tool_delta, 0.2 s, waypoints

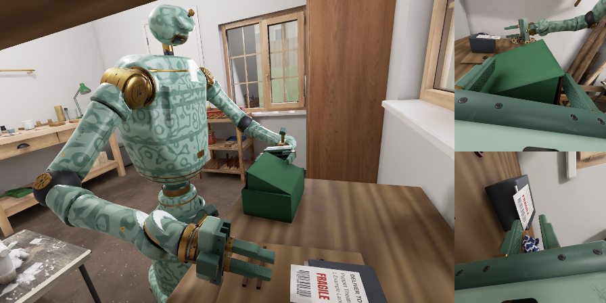R 34 312 313, 94 20 -27, 20 -98 -5, 30. L 132 301 773, -47 0 -88, -88 12 46, 110. Base. Camera 427, -3 30 95, 99 11 0

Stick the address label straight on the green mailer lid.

R502486526500500500500 L538500504500492498493 B500500500
